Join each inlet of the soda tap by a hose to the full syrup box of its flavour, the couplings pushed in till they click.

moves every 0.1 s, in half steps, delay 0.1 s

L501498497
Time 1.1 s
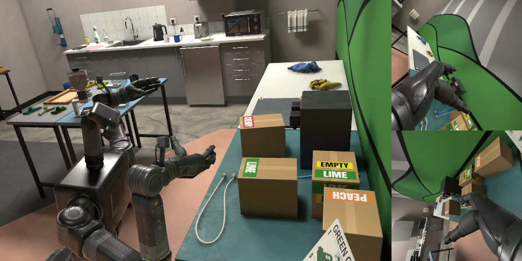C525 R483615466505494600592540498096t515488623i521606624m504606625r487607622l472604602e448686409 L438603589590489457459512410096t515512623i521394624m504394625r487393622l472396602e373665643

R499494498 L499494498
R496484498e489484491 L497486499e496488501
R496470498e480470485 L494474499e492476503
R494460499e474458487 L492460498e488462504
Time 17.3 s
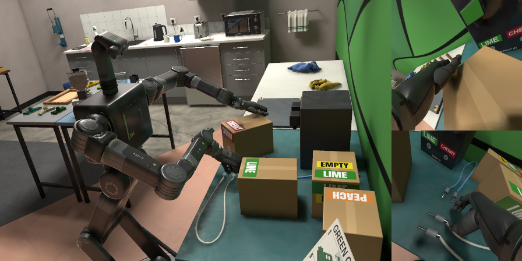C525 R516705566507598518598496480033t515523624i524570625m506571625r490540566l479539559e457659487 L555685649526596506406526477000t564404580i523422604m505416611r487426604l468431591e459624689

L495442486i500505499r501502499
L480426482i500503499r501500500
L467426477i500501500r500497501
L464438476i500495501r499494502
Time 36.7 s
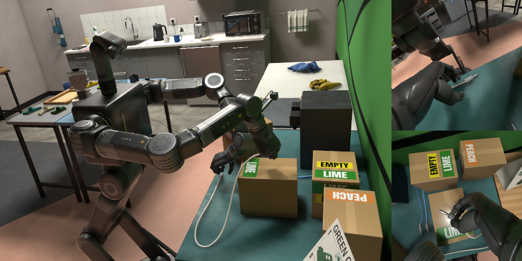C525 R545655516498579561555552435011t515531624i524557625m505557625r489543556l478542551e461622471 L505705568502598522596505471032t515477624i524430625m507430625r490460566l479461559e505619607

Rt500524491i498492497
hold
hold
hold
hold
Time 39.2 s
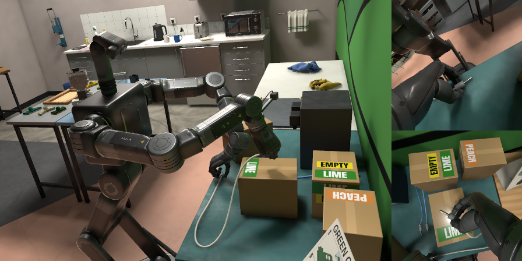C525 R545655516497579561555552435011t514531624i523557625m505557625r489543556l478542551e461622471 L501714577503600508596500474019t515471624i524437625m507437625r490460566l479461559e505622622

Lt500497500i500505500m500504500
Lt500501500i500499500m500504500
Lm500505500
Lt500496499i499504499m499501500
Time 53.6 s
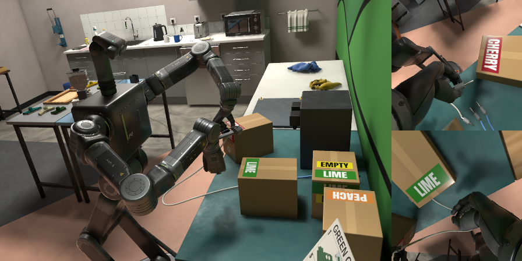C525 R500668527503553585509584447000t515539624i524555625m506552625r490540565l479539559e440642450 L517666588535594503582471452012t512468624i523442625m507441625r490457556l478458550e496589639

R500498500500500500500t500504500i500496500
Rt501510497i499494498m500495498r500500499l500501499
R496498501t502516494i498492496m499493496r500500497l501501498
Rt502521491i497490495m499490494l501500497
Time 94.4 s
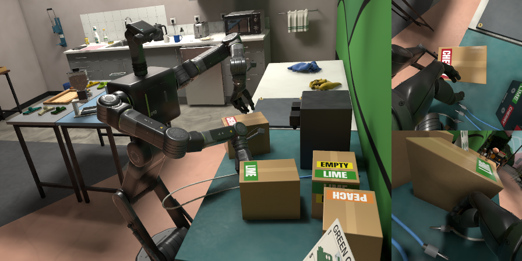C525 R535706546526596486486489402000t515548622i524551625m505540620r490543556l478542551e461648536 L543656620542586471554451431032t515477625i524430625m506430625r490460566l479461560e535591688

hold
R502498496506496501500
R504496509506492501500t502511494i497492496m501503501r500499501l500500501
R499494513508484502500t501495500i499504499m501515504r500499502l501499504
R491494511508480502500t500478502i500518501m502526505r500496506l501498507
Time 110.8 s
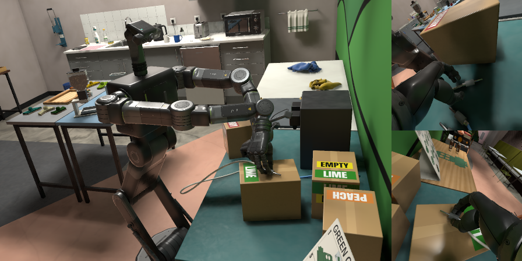C525 R544672511519596479442494419011t515533624i523558625m506559625r490543556l478542551e471624547 L543707594514598515559504419032t515477625i524430625m506430625r490460566l479461560e537622627

L513528523492506506500
L505526511
L502520503
L498512501
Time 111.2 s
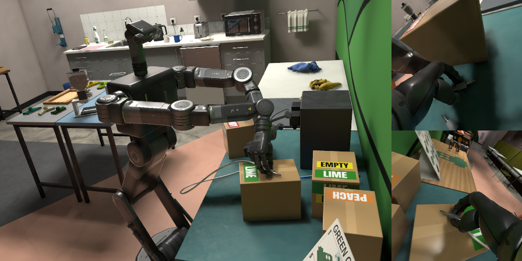C525 R544672511519596479442494419011t515533624i523558625m506560625r490543556l478542551e471624547 L547712598510599508555501416032t515477625i524430625m506430625r490460566l479461560e540624633

hold
hold
Lt500496500i500502500m500502500
Lt500494500i500504500m500505500
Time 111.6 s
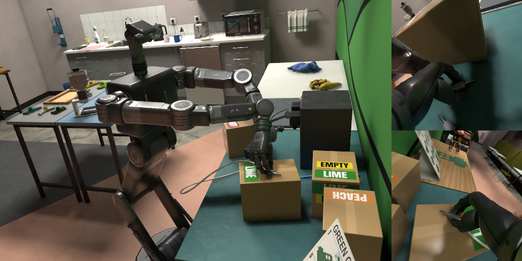C525 R544672511519596479442494419011t515533624i523558625m506560625r490543556l478542551e471624547 L547714599510599508555501416032t515477625i524430625m506430625r490460566l479461560e539625633

Li500504500
Lt500495500i500505500m500505500
Lt500495500i500505500m500505500
Li500505500m500505500
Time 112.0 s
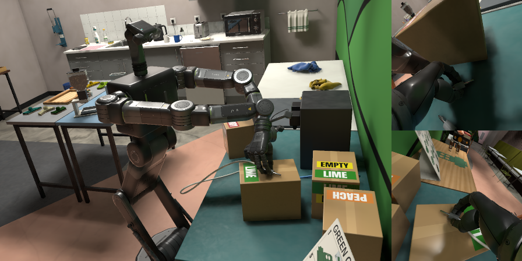C525 R544672511519596479442494419011t515533624i523558625m506560625r490543556l478542551e471624547 L547714599510599508555501416020t515470625i524435625m506435625r490460566l479461560e539625633

Lt500495500i500505500m500505500
Lt500500499i500503500m500505500
Lt501491497i499503499m500503498r500500499l500500499
Lt502481493i499507497m500506496r500500497l501500497
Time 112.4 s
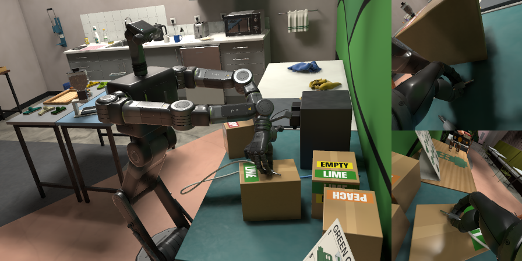C525 R544672511519596479442494419011t514533624i523558625m506560625r490543556l478542551e471624547 L547714599510599508555501416015t515469625i524439626m506440626r490460566l479461560e539625633

Lt503474490i498510496m500509495
Lt502476491r500500497l501499497
Lt502478492i498511496r500500497l501500497
Ll500500498
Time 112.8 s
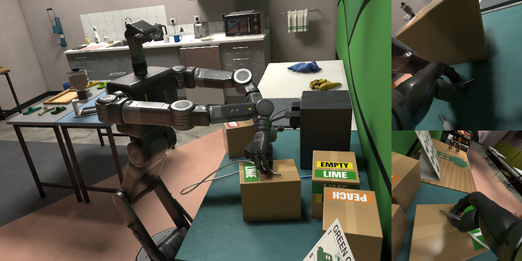C525 R544672511519596479442494419011t514533624i523558625m506560625r490543556l478542551e471624547 L547714599510599508555501416012t515466624i523439625m507439625r490460562l479460556e539625633

Lm499510495r500500497l500500498
hold
Lr500499497l500499498
R490496507502496499500
R481486515501490497500
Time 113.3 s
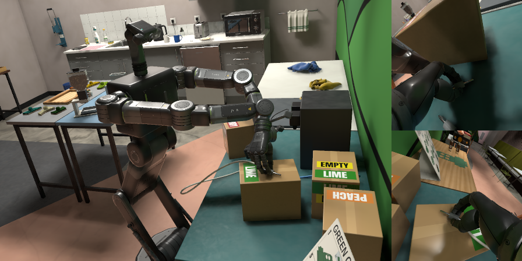C525 R544671511519596479442494419011t515533624i523558625m506560625r490543556l478542551e471624547 L547714599510599508555501416012t515466624i524439625m506440625r490460558l479460553e539625633

R472478522499482496500 Lr500499498l500499498
R463478531501478494500e456494416
R456480538502474492500
R448486541500472490500 Lm499510496r499498499l500499500
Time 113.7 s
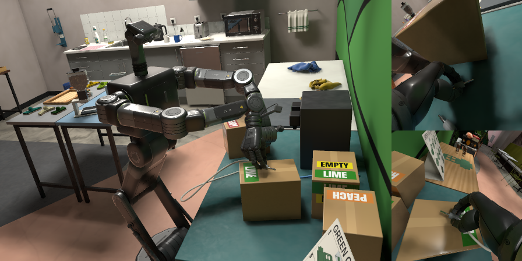C525 R538668517526595482455496411011t514533624i523558625m506560625r490543556l478542551e461624527 L547714599510599508555502416012t515466624i523439625m506440624r490459556l478459551e540625633

R438492540500468486500t502524491i499490497
R423502536501468480500
R413508529503470476500
R404518520503472473500e404526425
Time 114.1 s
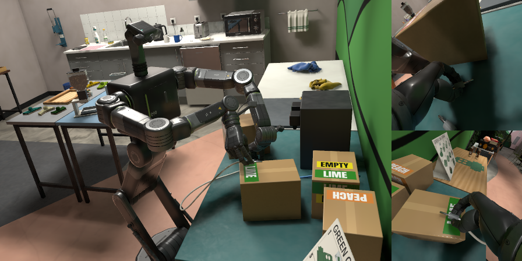C525 R527667525540591488473499404010t513533624i524558625m506560625r490543556l478542551e451626515 L547714599510599508555501416012t515466624i523439625m506440625r490457556l478458551e540625633

R398524514502472472500e392528429
R398540507506474477500t504524491m500488494e387530439
R407558499511478485500e382534448
R432572486517484500500e401530466
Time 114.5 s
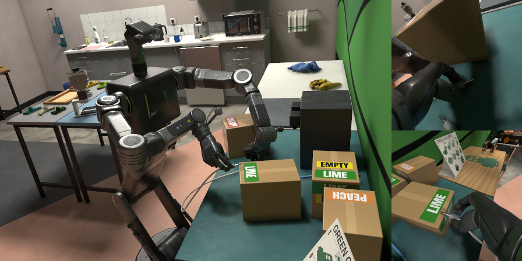C525 R507674527557582500492505400011t514533624i524558625m506560625r490543556l478542551e429632500 L546714599510599508555501416012t515466624i523439625m506440625r490457556l478458551e540625633

R461582476522490518500t503519493i498492497m499490495e434522482
R485582471524494527500i499493497e465514492
R496574473522496528500t503521492i498491497m499489495e487510499
R499566477518498526500t504524491i498490496m499488494e499510503
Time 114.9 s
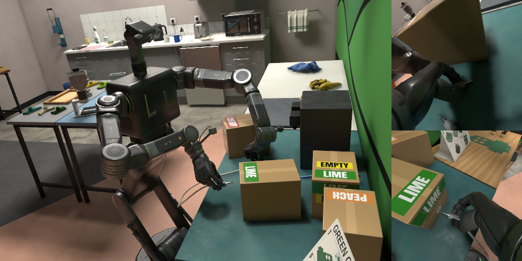C525 R499691523547587517497521402011t515533624i524558625m506560625r490543556l478542551e414637496 L546714598510599508555502416012t515466624i523439625m506440625r490457556l478458551e539625633

R501556480515498521500
R503546486510498515500
R507536493504500509500
R508520497501500504500
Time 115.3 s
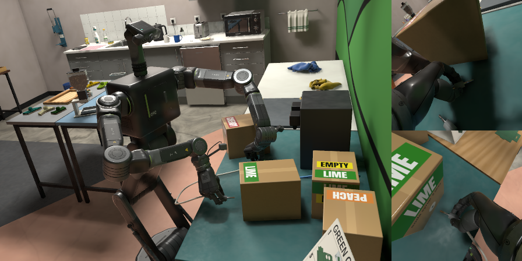C525 R500703519534590526495530405011t515533624i523558625m506560625r490543556l478542551e414640497 L546714598510599508555502416012t515466624i523439625m506440625r490457556l478458551e539625633

Rt502519493i499492497m499490495
R499498503500500500500t502517494i499493497m499492496
hold
Ri499493498
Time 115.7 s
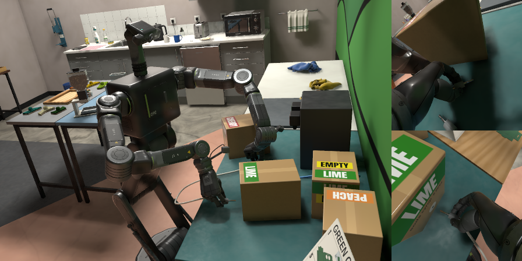C525 R501705519533591526495530405011t515533624i524559625m506560625r490543556l478542551e416641497 L547714598510599508555502416012t515466624i523439625m506440625r490457556l478458551e539625633

hold
hold
hold
hold
R499498503
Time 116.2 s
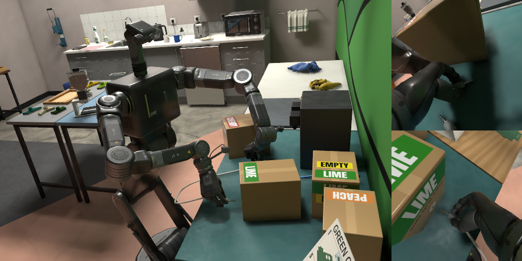C525 R501705519533591526495530405011t516533624i524559625m505560625r490543556l478542551e416641497 L547714598510599508555502416012t515466624i523439625m506440625r490457556l478458551e539625633

hold
hold
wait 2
Rt501516494i498492497
hold
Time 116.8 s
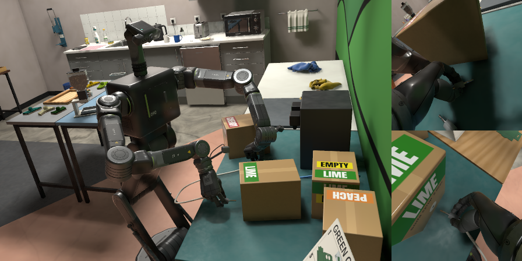C525 R501705519533591526495530405011t516533624i523559625m505560625r490543556l478542551e416641497 L547714598510599508555502416012t515466624i523439625m506440625r490457556l478458551e539625633

R501498502502500499500
R504496502501500497500
R506496501499498496500
R507496500500498493500
R507498500500500493500
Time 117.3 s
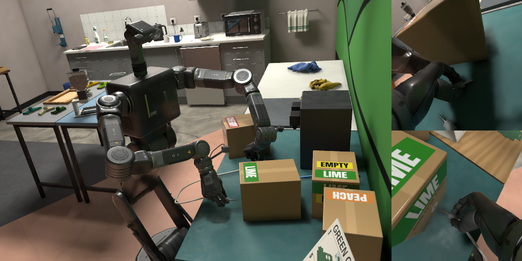C525 R502705519535590527496530405011t515533624i523559625m505560625r490543556l478542551e416642497 L547714598510599508555502416012t515466624i523439625m506440625r490457556l478458551e539625633

R507496500500500493500
R510496500500498493500
R509496499
R507498500499500496500
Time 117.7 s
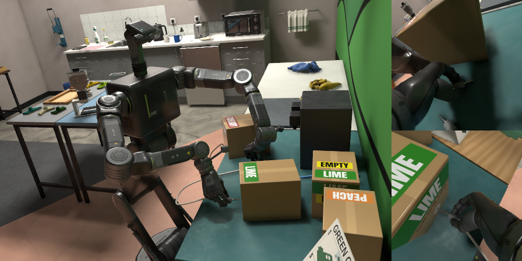C525 R504705519540588527498530405011t515533624i523559625m505560625r490543556l478542551e415642497 L547714598510599508555502416012t515466624i523439625m506440625r490457556l478458551e539625633

R508496502t500517495
R508498502
R510498500
R510498500
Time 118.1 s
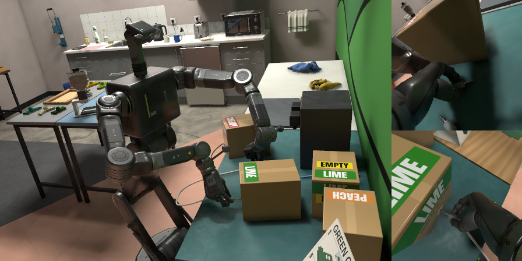C525 R506705519541587527499530405011t515533624i523559625m505560625r490543556l478542551e416643498 L547714598510599508555502416012t515466624i523439625m506440625r490457556l478458551e539625633

R508498502
R507498503
hold
hold
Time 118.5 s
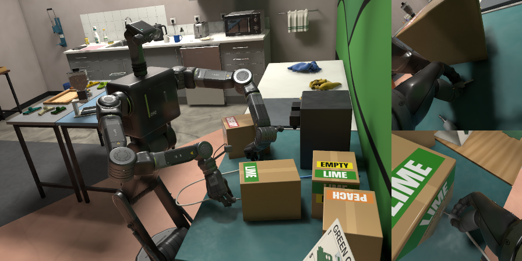C525 R508705518541587527498530405011t515533624i523559625m505560625r490543556l478542551e417643498 L547714598510599508555502416012t515466624i523439625m506440625r490457556l478458551e539625633

R498498501
hold
hold
Rt501519493i499491497m500491496
R506498501t502525490i498488496m500488495
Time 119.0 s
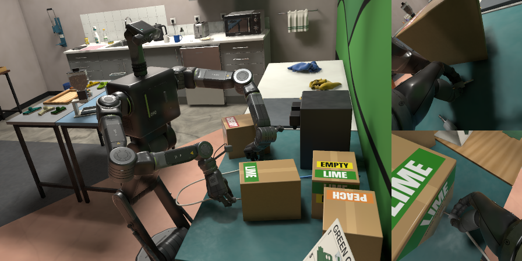C525 R508705518541587527498530405011t515533624i523559625m505560625r490543556l478542551e418643498 L547714598510599508555502416012t515466624i523439625m506440625r490457556l478458551e539625633

R513498501498498501500t502526489m500488494
R516496501t503528488i498487495m500487493
R517496503t504532486i498485495m500485493
Rt506535483i498484493m499484492
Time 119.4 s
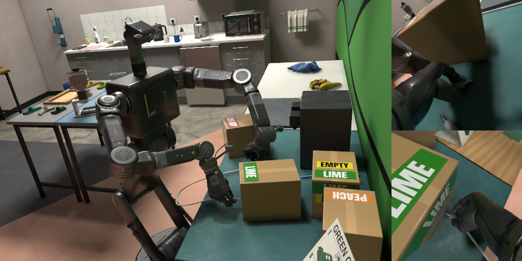C525 R509705518540588526499529404010t513533624i523558625m506559624r490543556l478542551e419643499 L546714598510599508555501416012t515466624i523439625m506440625r490457556l478458551e539625633

R515498504t507537482i498484493m498484492
R512498506
R509498506t509537482
R507500507
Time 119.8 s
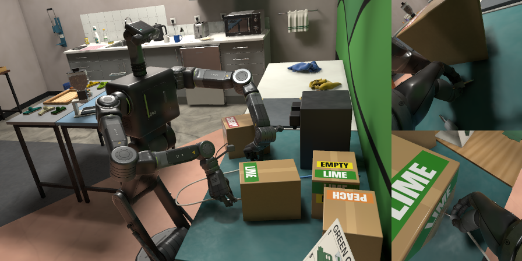C525 R510704518540588526498529404008t510534624i524555624m504559624r490543556l478542551e420643499 L546714598510599508555501416012t515466624i523439625m506440625r490457556l478458551e539625633

L501498502
Rt511537481m501483491
hold
hold
R509504506
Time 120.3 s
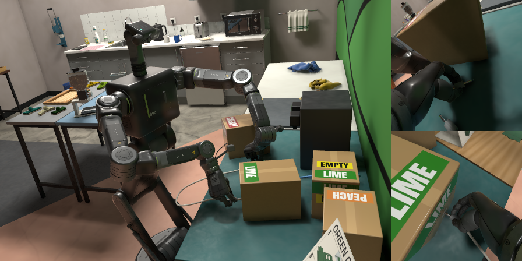C525 R510704518540588526498529404007t511534624i524555624m503559624r490543556l478542551e420643499 L546714598510599508555501416012t515466624i523439625m506440625r490457556l478458551e539625633

R511506505
R511508505t512537481
R511508505
hold
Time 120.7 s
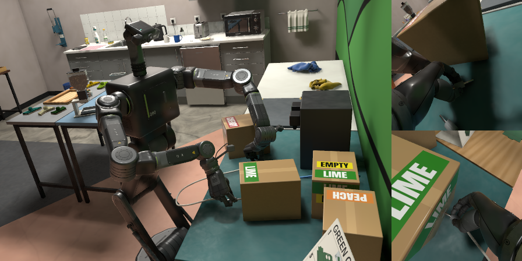C525 R510705518540588526499529404007t511534624i524555624m503558624r490543556l478542551e420643499 L546714598510599508555501416012t515466624i523439625m506440625r490457556l478458551e539625633

R512510504
Rt509536482i496486493m502485492
hold
hold
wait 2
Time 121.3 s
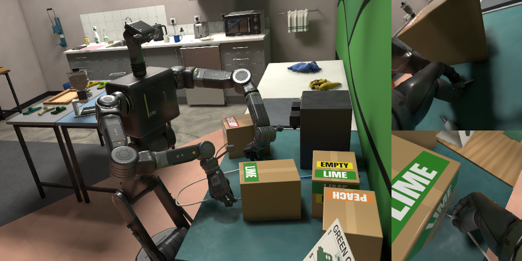C525 R510705518540588526499529404008t509534624i522555623m502558624r490543556l478542551e420643499 L546714598510599508555501416012t515466624i523439625m506440625r490457556l478458551e539625633

R509512503
R511514502 Lt502479492i498512495
R511516502
R511516502
R511518502
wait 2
R511516502
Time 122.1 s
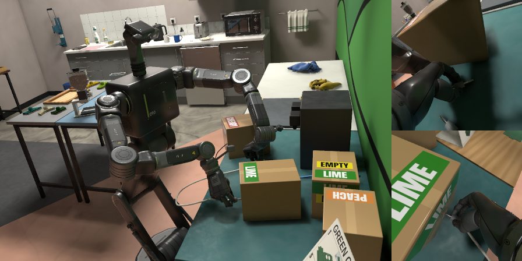C525 R510705517541587527499529404008t509533624i522554623m503558624r490543556l478542551e420643499 L546714599510599508555501416012t515466624i523439625m506440625r490457556l478458551e539625633

hold
R513516501
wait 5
R513516501
R517516500
hold
R519516499
hold
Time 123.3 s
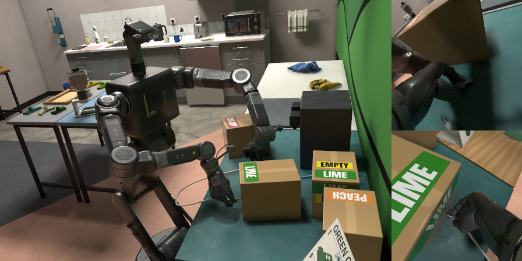C525 R510705517540588527499530404008t508533624i522554623m503557623r490543556l478542551e420643499 L546714599510599508555501416012t515466624i523439625m506440625r490457556l478458551e539625633

hold
R520516501
hold
hold
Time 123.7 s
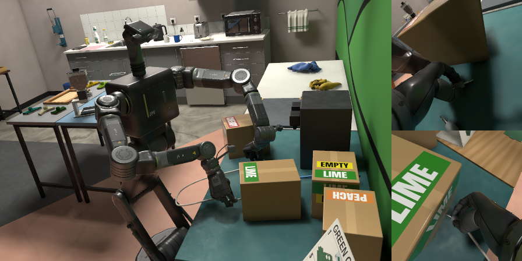C525 R510705517540588527499530405008t508532624i522554623m503557623r490543556l478542551e420643500 L546714599510599508555501416012t515466624i523439625m506440625r490457556l478458551e539625633

R517516500
L506502498498500501500
hold
hold
L504502499
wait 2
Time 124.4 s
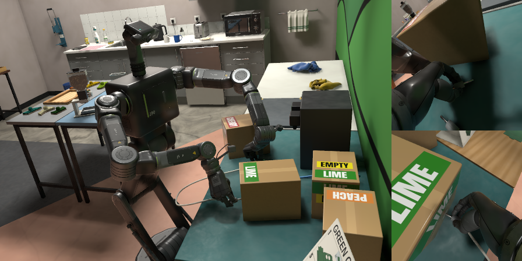C525 R511705517540588527499530405008t507532624i522554623m503557623r490543556l478542551e420643500 L546714599510599507555501416012t515466624i523439625m506440625r490457556l478458551e539625633

R518514502
hold
R517512503
hold
hold
R519512504
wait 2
R518512502
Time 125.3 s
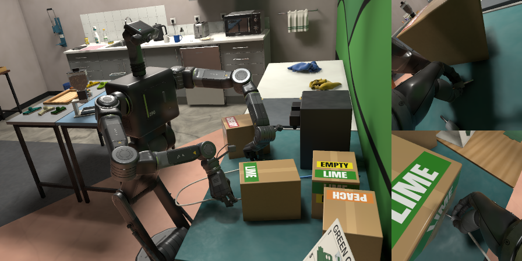C525 R511705517540588527499530404008t507532623i522554623m503557623r490543556l478542551e421643500 L546714599510599507555501416012t515466624i523439625m506440625r490457556l478458551e540625633

Lt503479493i499511496m500511495
hold
hold
hold
hold
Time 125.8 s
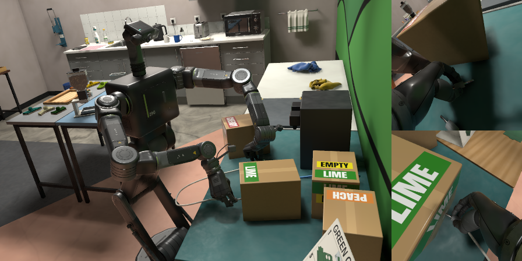C525 R511705517540588527499530404008t507532623i522554623m503557623r490543556l478542551e421643500 L546714599510599507555501416012t515467624i524440624m507440625r490457556l478458551e540625633

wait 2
R507504500500500500500t511535484i499488495m503487494
R507504503t511532487i499490496m503489495
R507504503499500498500t509528489i499491497m502490496
R502502503t509526490i499492497m499491496
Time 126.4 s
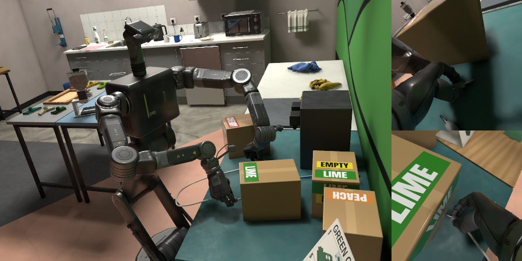C525 R510705517539588527498530405008t508533623i522554623m506557623r490543556l478542551e420643499 L546714599510599507555501416012t515467624i524440624m507440625r490457556l478458551e540625633

R502502503t509525492i500493498m499492497
Rt508519495i500495499m500494498
Rt507515496i500497499m500496499r500500501l500500501
Rt506514496r500500502 Lt504478492
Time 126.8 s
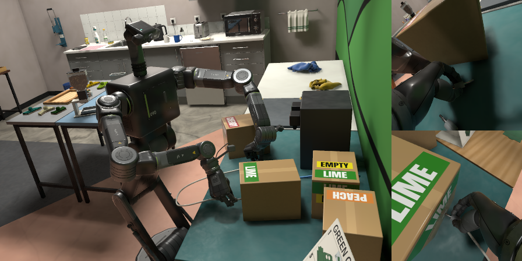C525 R510704517540588526499529404008t509533624i523554624m506558624r490543556l478542551e419643499 L546714598510599507555501416012t515467624i524440624m507440625r490457556l478458551e540625633

R504502502t505509498i499500500m500499500r500499503l501499502 L501500502
R499500503t505508498r500499503l501499502
R497498502
Rt503508498i500499500m500498499r500499502l500499502
